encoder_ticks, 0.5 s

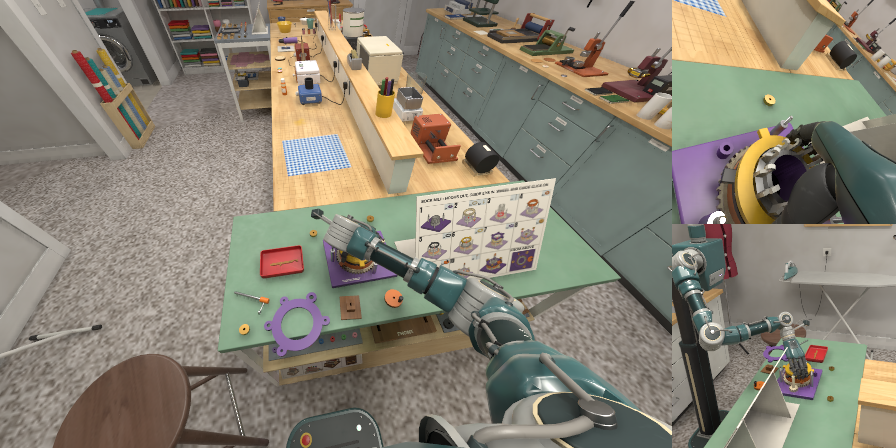R joints 36 29 -55 91 7 -94 96, 566 -160 72, 4 2 -100, 63 -77 1, 96, tips 15 -16 121, 21 109 123, 4 107 125, -13 104 122, -29 106 100. Torso joints 873. Base. Head -10 50. Camera 129 -17 730, 63 -11 -77, -18 -98 0
2456,2375,1421,3081,2130,984,3145,96,15,-16,121,21,109,123,4,107,125,-13,104,122,-29,106,100,873,0,0,2048,1933,2617

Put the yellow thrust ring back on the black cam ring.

2457,2374,1420,3081,2130,981,3145,94,13,-8,122,20,99,125,5,99,127,-13,100,123,-28,106,100,874,0,0,2048,1934,2617
